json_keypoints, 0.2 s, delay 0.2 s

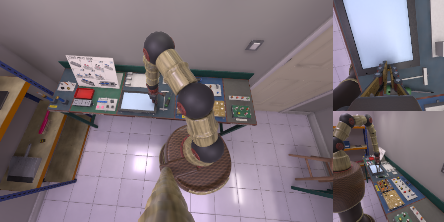R 522 140 39, 1 0 -100, 88 -47 1, 7. Base. Camera 34 180 1053, 34 -10 -93, -27 -96 0
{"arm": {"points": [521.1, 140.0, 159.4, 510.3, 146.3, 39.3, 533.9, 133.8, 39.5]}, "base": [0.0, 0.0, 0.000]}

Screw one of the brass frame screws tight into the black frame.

{"arm": {"points": [524.3, 134.7, 158.7, 523.6, 144.1, 38.6, 526.3, 124.3, 38.7]}, "base": [-0.1, 0.0, 0.000]}
